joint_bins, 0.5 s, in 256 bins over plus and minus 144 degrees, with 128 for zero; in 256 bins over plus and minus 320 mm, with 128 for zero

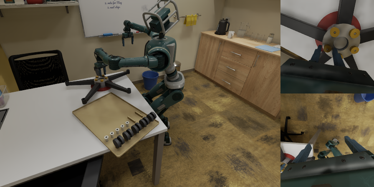R joints 111 80 -87 110 -79 110 -104, 368 -401 232, 1 0 -100, -70 -72 -1, 110. L joints 91 17 -92 74 91 -89 -160, 537 65 92, 1 0 -100, 58 81 0, 36. Torso joints 248. Base. Camera 84 1297 733, 8 -83 -56, -100 -9 -1

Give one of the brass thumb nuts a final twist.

128 128 128 128 128 128 128 255 130 130 129 127 129 126 159 84 128 128 128 128
